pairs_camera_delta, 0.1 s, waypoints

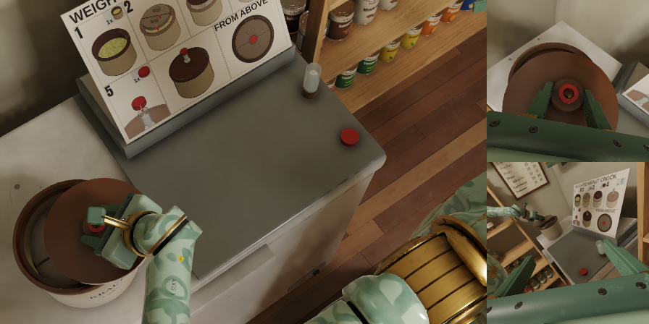R 434 -234 1162, -97 21 12, -10 -81 58, 110. L -243 107 1110, -67 -1 75, 43 -83 37, 48. Base. Camera 2133, 2 -41 -91

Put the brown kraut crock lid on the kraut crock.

R: position x=+1 y=+0 z=+0 | L: position x=-16 y=+19 z=+9 rotation rx=-0.3 ry=-0.1 rz=+0.3 grip=-11 | base forward=+0 left=-1 turn_left=+0.0
